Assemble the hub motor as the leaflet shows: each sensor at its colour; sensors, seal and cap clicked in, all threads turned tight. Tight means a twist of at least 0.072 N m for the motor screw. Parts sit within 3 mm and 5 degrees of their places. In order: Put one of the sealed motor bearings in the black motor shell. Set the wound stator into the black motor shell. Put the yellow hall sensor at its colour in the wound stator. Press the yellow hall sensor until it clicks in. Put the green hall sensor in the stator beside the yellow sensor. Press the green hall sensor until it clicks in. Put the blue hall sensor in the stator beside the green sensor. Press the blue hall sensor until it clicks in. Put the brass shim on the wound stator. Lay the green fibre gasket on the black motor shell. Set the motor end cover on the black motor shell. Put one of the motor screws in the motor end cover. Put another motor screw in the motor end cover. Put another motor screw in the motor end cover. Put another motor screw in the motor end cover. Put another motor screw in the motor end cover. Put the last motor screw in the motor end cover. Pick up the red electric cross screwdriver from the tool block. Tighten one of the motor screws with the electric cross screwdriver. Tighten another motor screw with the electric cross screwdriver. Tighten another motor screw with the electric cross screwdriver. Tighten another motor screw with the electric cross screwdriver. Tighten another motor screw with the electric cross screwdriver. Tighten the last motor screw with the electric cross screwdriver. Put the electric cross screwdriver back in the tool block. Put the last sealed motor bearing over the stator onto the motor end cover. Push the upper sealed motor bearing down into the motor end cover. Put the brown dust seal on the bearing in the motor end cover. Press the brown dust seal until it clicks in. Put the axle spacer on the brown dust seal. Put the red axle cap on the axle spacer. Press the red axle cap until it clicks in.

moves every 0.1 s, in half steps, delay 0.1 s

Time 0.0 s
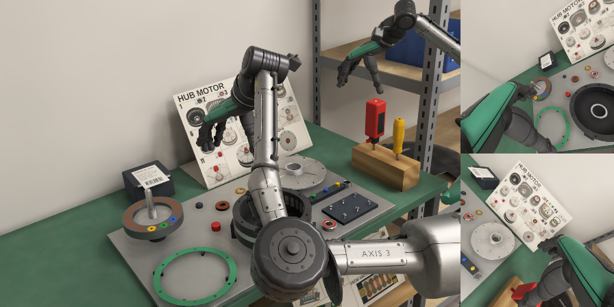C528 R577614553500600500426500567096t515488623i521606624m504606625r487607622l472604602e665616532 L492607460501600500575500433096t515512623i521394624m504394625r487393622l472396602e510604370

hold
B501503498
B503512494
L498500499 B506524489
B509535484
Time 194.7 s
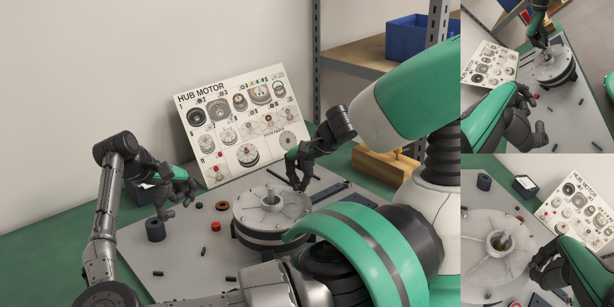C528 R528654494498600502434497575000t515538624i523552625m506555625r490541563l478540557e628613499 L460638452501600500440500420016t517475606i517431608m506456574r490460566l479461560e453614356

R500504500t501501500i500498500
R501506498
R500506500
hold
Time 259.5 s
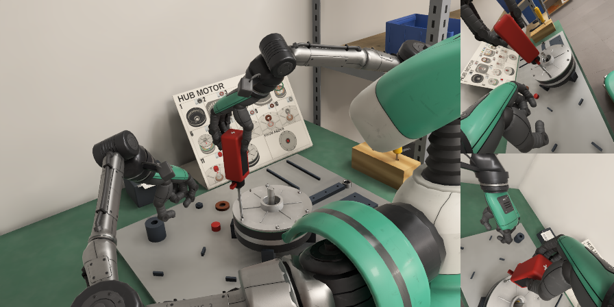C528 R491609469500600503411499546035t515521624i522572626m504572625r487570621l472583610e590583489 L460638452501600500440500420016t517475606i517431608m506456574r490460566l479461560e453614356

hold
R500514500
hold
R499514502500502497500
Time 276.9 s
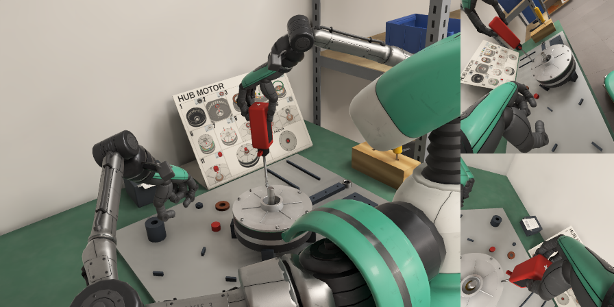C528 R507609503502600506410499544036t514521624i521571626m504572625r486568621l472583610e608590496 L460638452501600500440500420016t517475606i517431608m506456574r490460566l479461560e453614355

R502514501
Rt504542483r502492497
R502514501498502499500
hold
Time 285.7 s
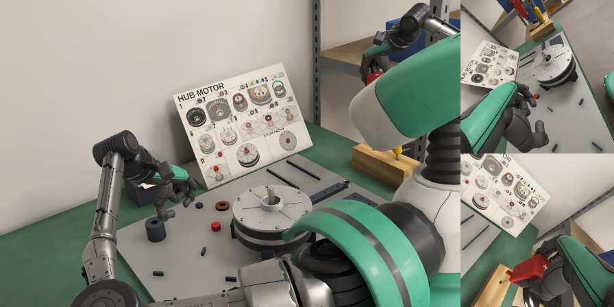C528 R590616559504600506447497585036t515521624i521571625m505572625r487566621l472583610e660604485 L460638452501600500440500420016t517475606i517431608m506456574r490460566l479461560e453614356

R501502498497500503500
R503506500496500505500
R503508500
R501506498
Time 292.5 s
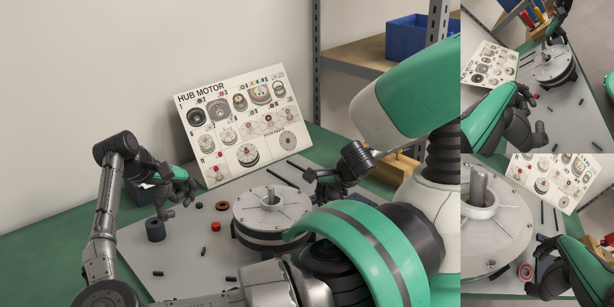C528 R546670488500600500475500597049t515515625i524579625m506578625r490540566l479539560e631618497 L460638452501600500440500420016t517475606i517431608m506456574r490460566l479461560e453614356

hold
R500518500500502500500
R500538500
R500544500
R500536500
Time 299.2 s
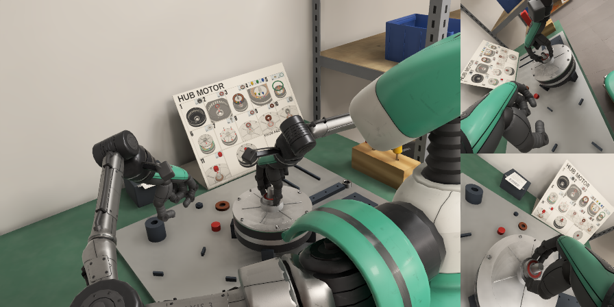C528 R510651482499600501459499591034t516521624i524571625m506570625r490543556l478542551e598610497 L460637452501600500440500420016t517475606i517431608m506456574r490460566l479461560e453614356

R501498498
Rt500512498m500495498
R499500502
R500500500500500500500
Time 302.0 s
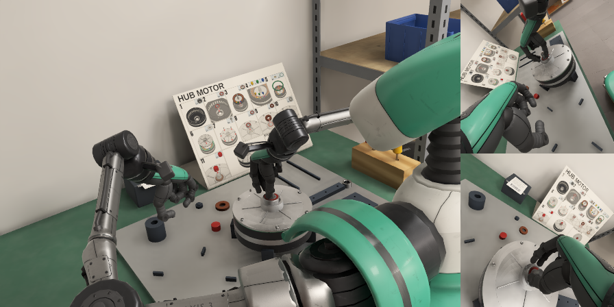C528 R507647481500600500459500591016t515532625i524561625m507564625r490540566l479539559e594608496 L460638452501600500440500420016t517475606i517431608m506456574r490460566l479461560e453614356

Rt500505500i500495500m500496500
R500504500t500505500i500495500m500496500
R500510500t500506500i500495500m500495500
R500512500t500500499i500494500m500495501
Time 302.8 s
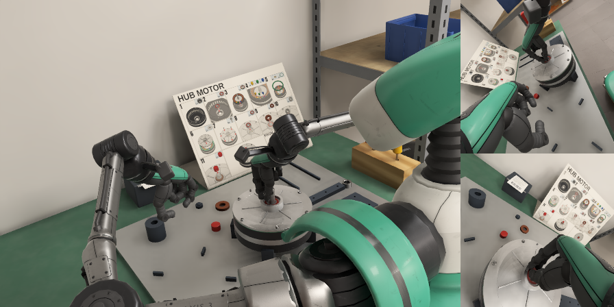C528 R507650481500600500459500591000t516540624i523551625m506557625r490540566l479539559e595610496 L460638452501600500440500420016t517475606i517431608m506456574r490460566l479461560e453614356

R500506500t501516494m499493497l501500497
R500508500t501515494i498492496m500493497r500500497
R501508498t501515493i498491496m500493497r500500497l501501498
Rt502514493i498491496r500500497l500500498
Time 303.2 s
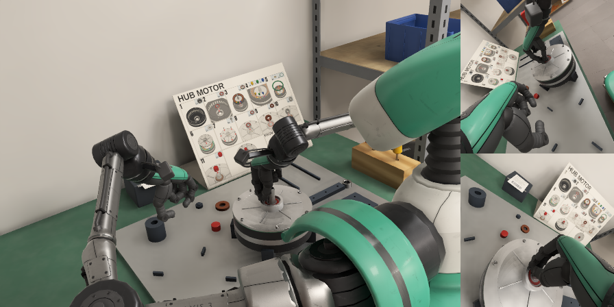C528 R506651482500600501459499591000t515550621i523550625m506554624r490540562l479539556e595610496 L460638452501600500440500420016t517475606i517431608m506456574r490460566l479461560e453614356

R503506500t502511495m499493497r500500497l500500498
Rt502509496r500500497l500500498
Rl500501498
Rt501503498r500501498l500501498
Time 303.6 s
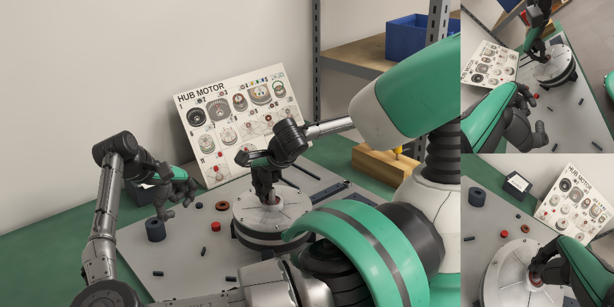C528 R506652482500600501459499591000t516559617i522545622m505553623r490540558l479540553e595611496 L460638452501600500440500420016t517475606i517431608m506456574r490460566l479461560e453614356

R504502495
R504498495t501501500i499499500m500495498
R507486498t501492503i501504501m500500499r500500502l500500502
R510474498t500478507i502513503m501507501r500499506l500499505
R516464500t499470508i502515503m501510502r500499507l500499506
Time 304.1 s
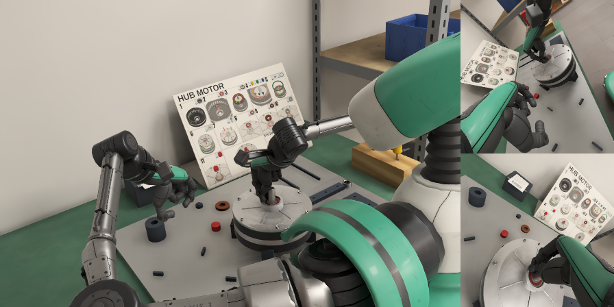C528 R507650482500600500459500591000t516560616i522545622m505554624r490541558l479540553e595610496 L460638452501600500440500420016t517475606i517431608m506456574r490460566l479461560e453614356

R518462500t499470509i503517504m501509502l500499503
R518468500i503518505m501508502r499501503l500500502
R514480499t499471509i504519506r500500502l500500502
R508490499t499471508
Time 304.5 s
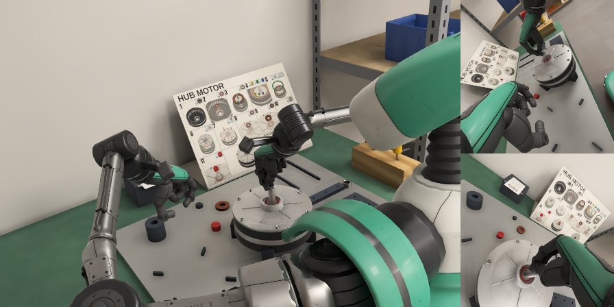C528 R510644482500600500459500591000t515558615i522545620m505556622r490540565l479539558e598608497 L460638452501600500440501420016t517475606i517431608m506456574r490460566l479461560e453614356

Rt498471508i505519507m501508503r500500501
Ri505519508
Rt497472508i506520508
R500500500i506518507
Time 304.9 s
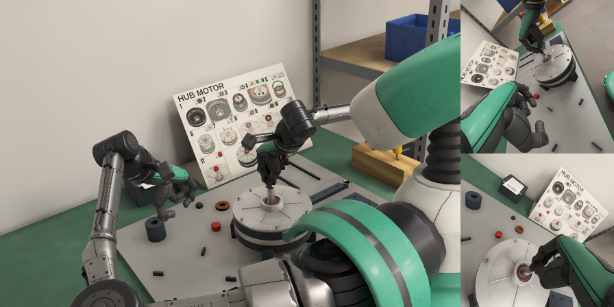C528 R511643482500600500459500591000t515549617i525554625m505558623r490540566l479539559e598608497 L460638452501600500440500420016t517475606i517431608m506456574r490460566l479461560e453614356

Ri502510503
R499496502t500493501i499503500m500503500
R492484509500498500500t501492501i499507500m500507500
R481474520500496500500t501488501i500512499m500512500
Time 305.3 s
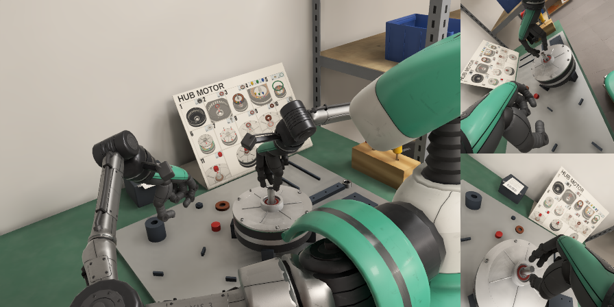C528 R510642483500600500459500591024t513527622i527566627m506566625r490540566l479539559e597607497 L460638452501600500440500420016t517475606i517431608m506456574r490460566l479461560e453614356

R460482545500488500500t501485501i499515499m500515500
R441498565500478500500t501489501i498511499e490494497
R428520581500470500500e485504496
R423536587500464500500e479516493
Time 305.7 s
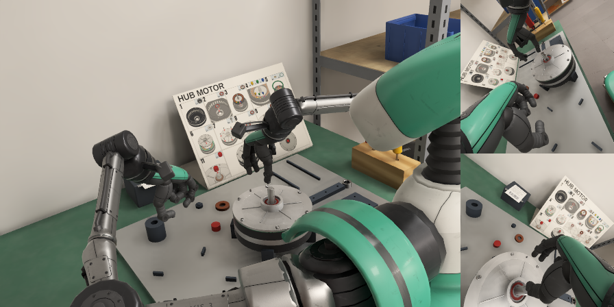C528 R499641495501600500446501584053t514513624i525581626m506581625r490540566l479539559e594606496 L460638452501600500440500420016t517475606i517431608m506456574r490460566l479461560e453614356

R425552586500462503500t501499501i499500499e474528491
R428564581500460503500i499500499e469532487
R436576572500464503500
R445582561502470501500
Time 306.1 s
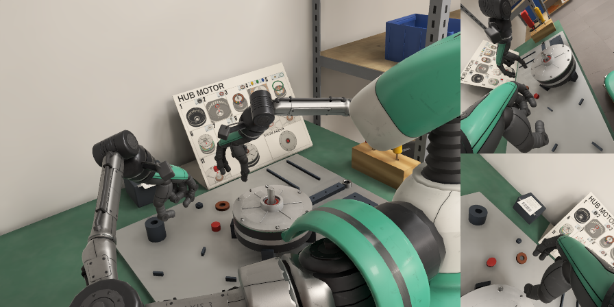C528 R483654512501600499425502566054t515512625i524581625m506581625r490540566l479539559e587612493 L460638452501600500440500420016t517475606i517431608m506456574r490460566l479461560e453613355

R462582544503480503500
R476574527502490504500
R490556512
R497536503502498501500
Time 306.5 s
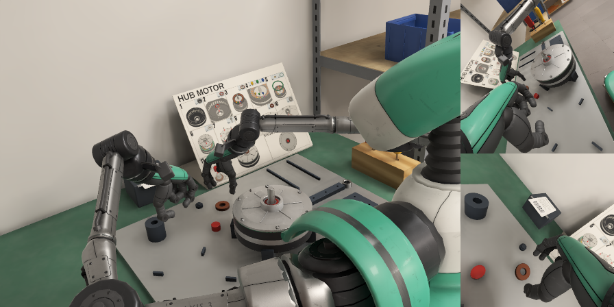C528 R477669519501600500419501559054t515512625i524581625m506581625r490540566l479539559e581620489 L460638452501600500440500420016t517475606i517431608m506456574r490460566l479461560e453613355

R500518500
hold
hold
R500502500
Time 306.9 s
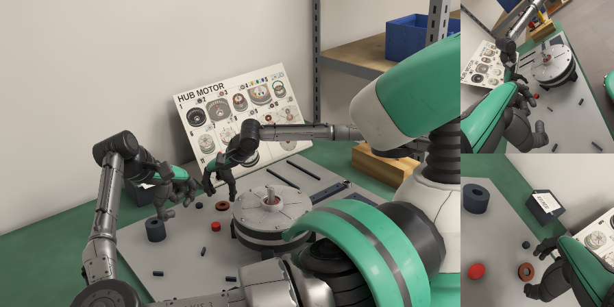C528 R477671519500600500419500558054t515512625i524581625m506581625r490540566l479539559e581621489 L460638452501600500440500420016t517475606i517431608m506456574r490460566l479461560e453613355

R500516500
R498532499
R498536499
R500528500
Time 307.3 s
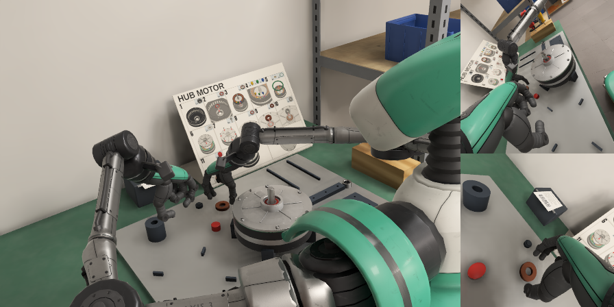C528 R477677519500600500419500558054t515512625i524581625m506581625r490540566l479539559e581623488 L460638452501600500440500420016t517475606i517431608m506456574r490460566l479461560e453613355

R502516501499502502500
R500506500
hold
hold
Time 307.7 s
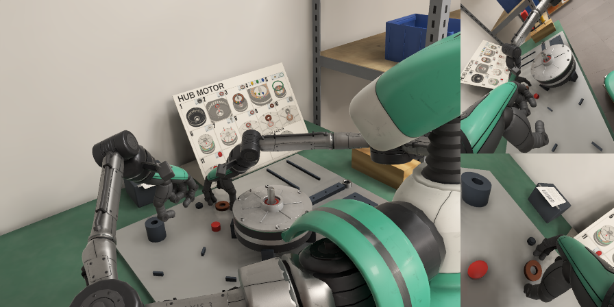C528 R477679519500600500419500559054t515512625i524581625m506581625r490540566l479539559e580624488 L460638452501600500440500420016t517475606i517431608m506456574r490460566l479461560e453613355

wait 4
R500502500
Rm501501501
hold
hold
Rt500505500i500495500m500495500
hold
Rt500505500i500495500
Rt500505500i500495500m500495500
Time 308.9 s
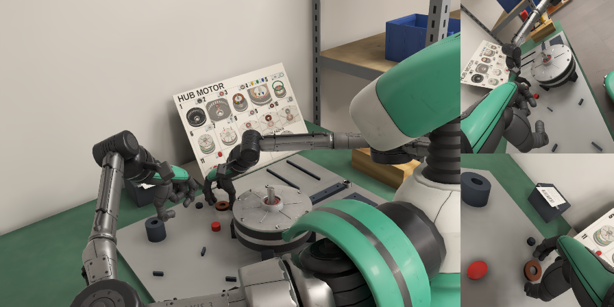C528 R477679519500600500419500559046t515515625i524577625m506577625r490540566l479539559e580624488 L460638452501600500440500420016t517475606i517431608m506456574r490460566l479461560e453613355

Ri500495500m500495500
Rt500505500i500495500m500495500
Rt500505500i500495500m500495500
Rt500506500i500495500m500495500
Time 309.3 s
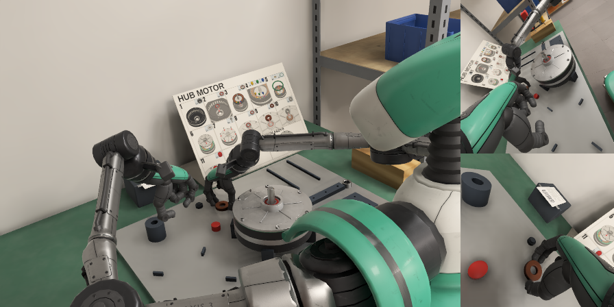C528 R477679519500600499419500559038t515518625i524571625m506572625r490540566l479539559e580624487 L460638452501600500440500420016t517475606i517431608m506456574r490460566l479461560e453613355

Rt500506499i500495500m500495500
Rt500504499i500499500m500499500
Rt501508498i499498499m500498499r500500498l500500499
Rt501510498i499497499r500500497l500500497
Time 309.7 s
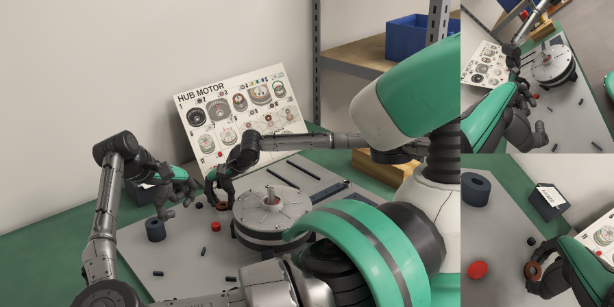C528 R477679519500600500419500559035t515519625i524569626m506569625r490540566l479539559e580624488 L460638452501600500440500420016t517475606i517431608m506456574r490460566l479461560e453613355

Ri499496499m500497499r500500497l501500497
Rr500500497
Rr500500497l501501498
hold
Rr500500497l500500498
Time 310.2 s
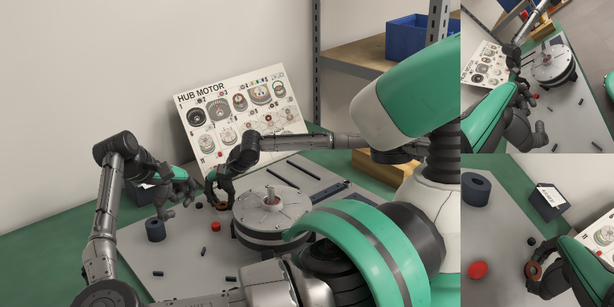C528 R477679519500600500419500559034t515520624i524569625m506569625r490540561l479540555e580624488 L460638452501600500440500420016t517475606i517431608m506456574r490460566l479461560e453613355

R503492500t500508499l500500498
R503474500
R506444492r500501498l500501498
R516420480
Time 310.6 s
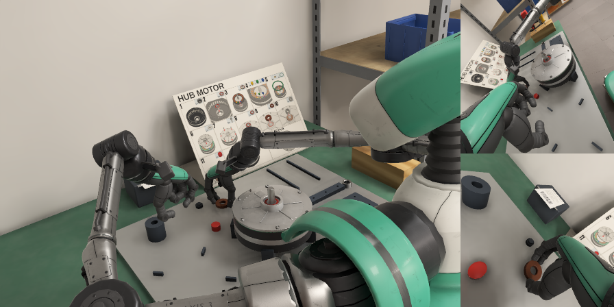C528 R478673519500600499419500559034t515520624i524569625m507569625r490540559l479540553e582622489 L460638452501600500440500420016t517475606i517431608m506456574r490460566l479461560e453614356

R531406466
R544406453501500498500r499502499e547460528
R554410441e552460528
R560418433e553466523
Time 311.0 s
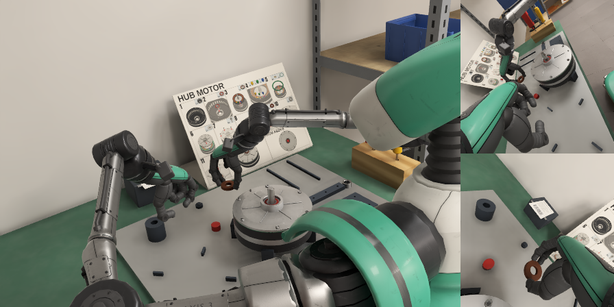C528 R486654509500600501419499559034t515520624i524569625m507569625r490542557l479541552e592615495 L460638452501600500440501420016t517475606i517431608m506456574r490460566l479461560e453614356

R563424430e553470518
R567432425498498499500e548472514
R568444424e545478511
R567458428e538484508
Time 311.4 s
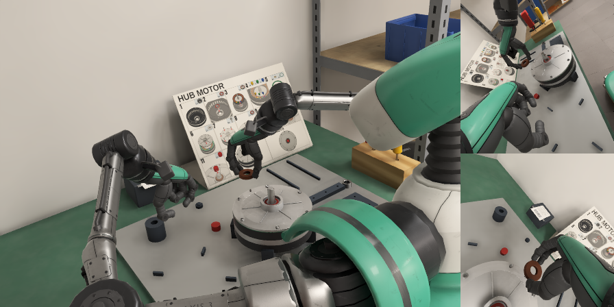C528 R502639492499600501419499558034t515520624i524569625m507569625r490542557l479541552e603609498 L460638452501600500440500420016t517475606i517431608m506456574r490460566l479461560e453614356

R556476438e532490505
R543498450
R529514467
R513524485
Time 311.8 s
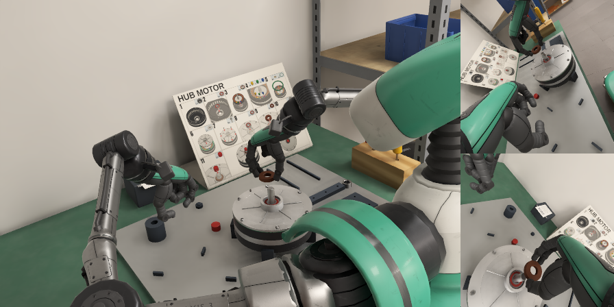C528 R510638483499600500419499558034t515520624i524569625m507569625r490542557l479541552e609609499 L460638452501600500440501420016t517475606i517431608m506456574r490460566l479461560e453614356

R504522495
R501512498
hold
hold
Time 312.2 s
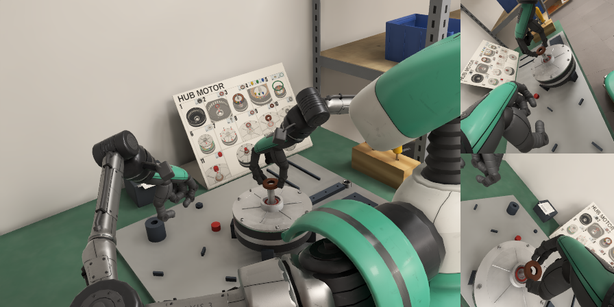C528 R510641483500600500419500558034t515520624i524569625m507569625r490542557l479541552e609610499 L460638452501600500440500420016t517475606i517431608m506456574r490460566l479461560e453614356

hold
R498504499
R498508499
R500510500
R500510500
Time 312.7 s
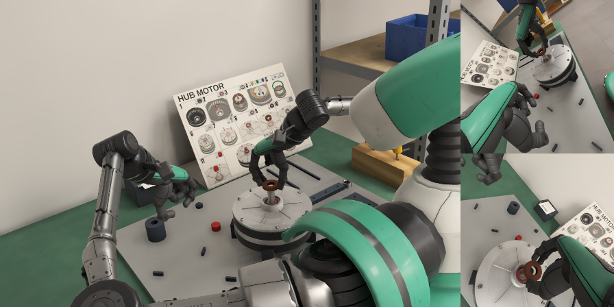C528 R510643482500600500419500558034t515520624i524569625m507569625r490542557l479541552e609611499 L460638452501600500440500420016t517475606i517431608m506456574r490460566l479461560e453614356

R500510500
R500510500
R500512500
R500512500
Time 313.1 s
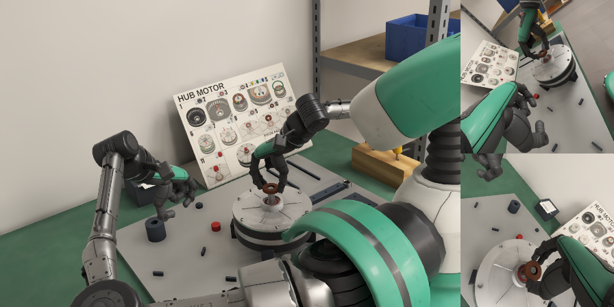C528 R510645482500600500419500558034t515520624i524569625m507569625r490542557l479541552e609612499 L460638452501600500440500420016t517475606i517431608m506456574r490460566l479461560e453614356

R500512500
R500510500
R501510498
R501510498
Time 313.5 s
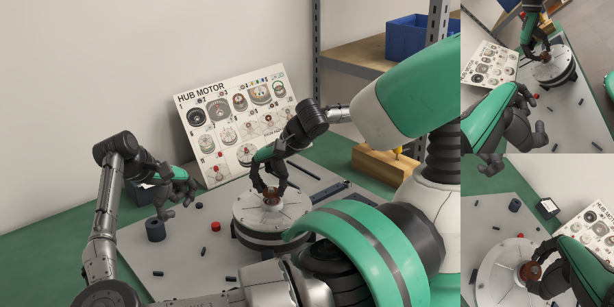C528 R510648482500600500419500558034t515520624i524569625m507569625r490542557l479541552e609613499 L460638452501600500440500420016t517475606i517431608m506456574r490460566l479461560e453614356

R500512500
R500512500
R502510501
R500510500
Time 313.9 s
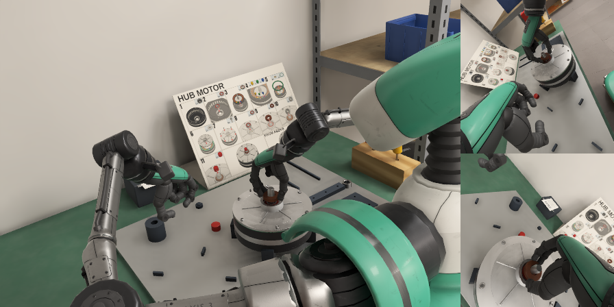C528 R510650482500600500419500558034t515520624i524569625m507569625r490542557l479541552e610614499 L460638452501600500440500420016t517475606i517431608m506456574r490460566l479461560e453614356

R500510500
R500510500
R503512500t501507499m500497499
R500500500i500498500
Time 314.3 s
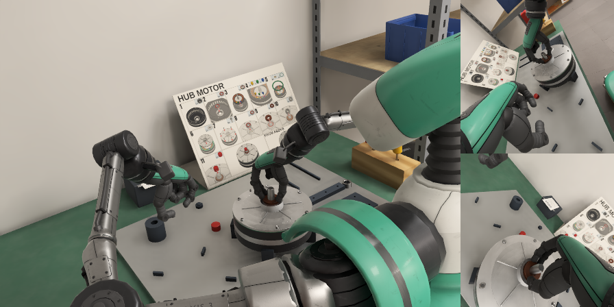C528 R510651482500600500419500558025t515526623i523566625m506567624r490542557l478541552e610615499 L460637452501600500440500420016t517475606i517431608m506456574r490460566l479461560e453614356

R500498500i500498500m500498500
Rt500503500m500497500
hold
hold
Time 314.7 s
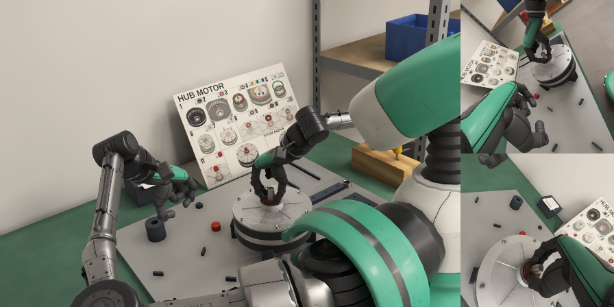C528 R510651482500600500419500558023t515527624i523565625m506567625r489543557l479541552e610615499 L460638452501600500440500420016t517475606i517431608m506456574r490460566l479461560e453614356

hold
Ri500498499m500497499
R500500500t500501500i500499500m500499500
R500498500t500499500i500501500m500501500
Ri500502500m500502500
R501492498t500498500i500502500m500503500
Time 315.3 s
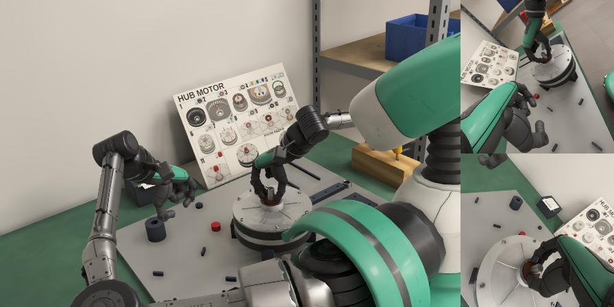C528 R510651482500600500419500558025t515527624i524566625m507567625r489543557l479541552e610615499 L460638452501600500440500420016t517475606i517431608m506456574r490460566l479461560e453614356

R501488498t500497500i500503500m500503500
R500490500t500493500i500507500m500506500r500499502l500499501
Rt500493500i500508500m500507500l500500503
R500498500t500494500r501497504l500499503
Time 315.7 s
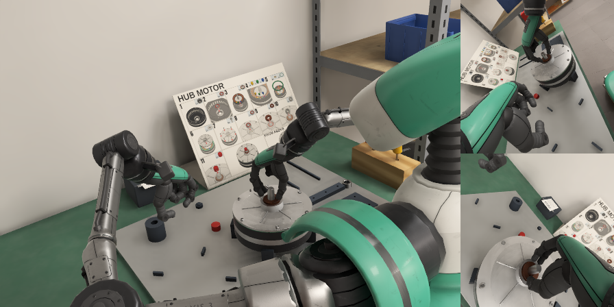C528 R510649482500600500419500558035t515522624i524571625m507572625r490542558l478540553e610614499 L460638452501600500440500420016t517475606i517431608m506456574r490460566l479461560e453614356

Rr501497504
Rt500504500i500498500m500497500r500499506l501499505
Rt500510500i500492500m500491500
Rt500512500i500489500m500488500
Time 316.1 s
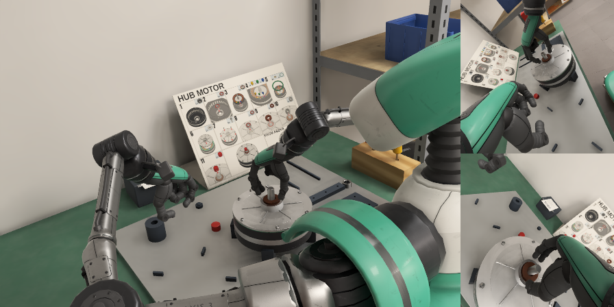C528 R510649482500600500419500558039t515520624i524574625m507574625r490539564l479539558e610614499 L460638452501600500440500420016t517475606i517431608m506456574r490460566l479461560e453614356

Rt500501500i500501500m500499500l500500501
Rt501507499i499498500m500497499r500500499l500500499
Rt500501500i500497500m500497500r500500501l500500501
Ri500496500l500500501
